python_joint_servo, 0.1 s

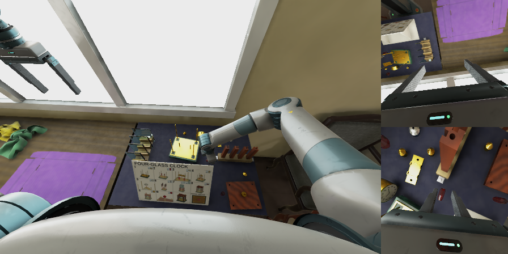R joints 71 15 -126 101 -122 71 -5, 457 -112 832, 7 -24 -97, -96 -29 0, 45. L joints 131 75 -120 99 101 -98 22, 510 553 1307, 0 0 -100, 0 100 0, 128. Torso joints 920. Base. Camera 128 7 1635, 58 4 -81, 7 -100 0
right.servo_j([1.244, 0.263, -2.195, 1.767, -2.131, 1.239, -0.081])
right.gripper.move(0.045)
left.servo_j([2.281, 1.310, -2.086, 1.727, 1.766, -1.716, 0.385])
left.gripper.move(0.128)
torso.move(0.920)
base.move(0.000, 0.000, 0.000)

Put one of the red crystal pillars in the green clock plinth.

right.servo_j([1.222, 0.244, -2.187, 1.724, -2.134, 1.196, -0.127])
